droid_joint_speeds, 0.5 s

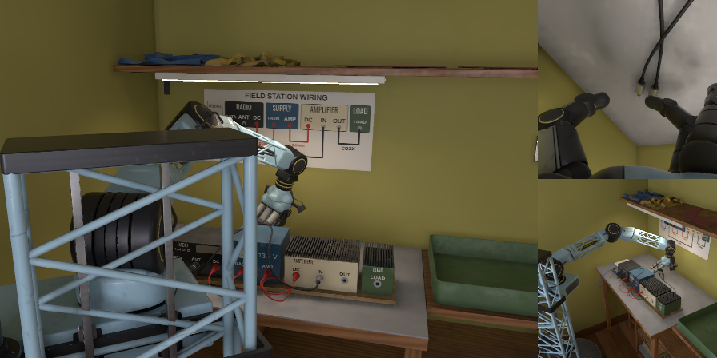R joints 26 75 -48 55 -110 -71 -12, 768 -590 52, 27 15 -95, -48 88 0, 56, tips 0 -41 164, 30 125 156, 0 39 166, -30 125 157. Torso joints 540. Base. Camera -719 98 636, 88 -40 -24, -41 -91 1

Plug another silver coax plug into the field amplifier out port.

[0.01, 0.03, 0.01, -0.03, 0.01, 0.01, -0.01, 0.63, 0.000, 0.000, 0.000, 0.000, 0.000, 0.000, 0.000, 0.000, 0.000, 0.000, 0.000, 0.000, 0.000, 0.000, 0.000, 0.000]
